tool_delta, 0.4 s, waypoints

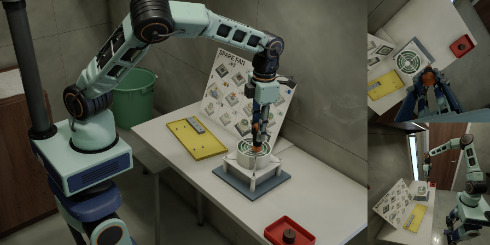R 227 703 1054, 0 100 0, 24 0 -97, 33. Base. Camera 955, 0 54 84, 100 0 0

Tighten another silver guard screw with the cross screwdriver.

R500498503500500605468 B500500500
